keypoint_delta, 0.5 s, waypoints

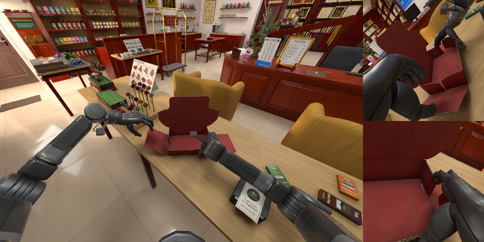R 121 553 444, -26 92 29, 54 -11 84, 96, tips 6 -25 116, 20 132 107, 4 129 109, -12 131 105, -31 125 83. L -183 431 434, 35 93 12, -88 37 -29, 52, tips 15 -13 124, 21 -80 125, 4 -80 125, -12 -81 122, -27 -83 109. Base. Head 2 38. Camera 1399, 0 64 77, 100 0 0

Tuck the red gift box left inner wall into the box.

R500503502499499496499504496t500499499i498496503m501498501l500500500 L409596483536494511526474511t500499500i500501500m500501500r500500500l500499500 B500500500
